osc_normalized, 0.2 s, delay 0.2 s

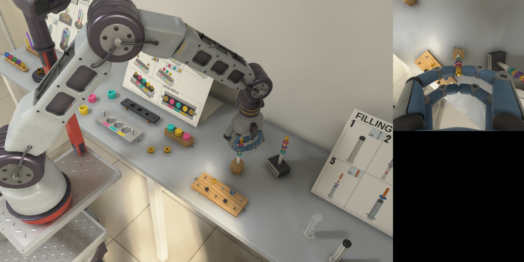R 665 491 940, 0 0 -100, 58 81 0, 8, tips 18 -11 131, 18 13 130, -18 7 129, -18 -7 129. Camera 965 -155 1697, -43 57 -71, 79 62 2

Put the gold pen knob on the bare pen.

[-0.043, -0.010, 0.000, 0.000, 0.000, -0.654, 1.00, 0.000, 0.000, 0.000, 0.000, 0.000, 0.000, 0.000, 0.000, 0.000, 0.000, 0.000, 0.000]
